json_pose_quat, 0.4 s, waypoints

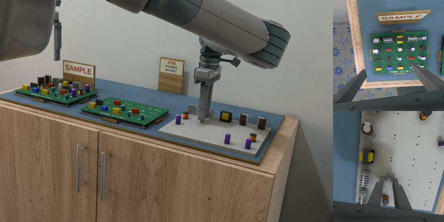R 619 -366 49, 0 0 -100, -100 10 0, 24. L 617 283 169, 0 0 -100, 0 -100 0, 128. Base. Camera -573 -622 446, 90 30 -31, 33 -94 8
{"right": {"position": [0.619, -0.366, 0.049], "rotation": [0.001, 0.672, -0.741, -0.002], "gripper": 0.024}, "left": {"position": [0.617, 0.283, 0.169], "rotation": [0.000, 1.000, 0.000, -0.001], "gripper": 0.128}, "base": [0.000, 0.000, 0.000]}

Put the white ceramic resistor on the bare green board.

{"right": {"position": [0.618, -0.366, 0.043], "rotation": [0.001, 0.672, -0.741, 0.000]}}
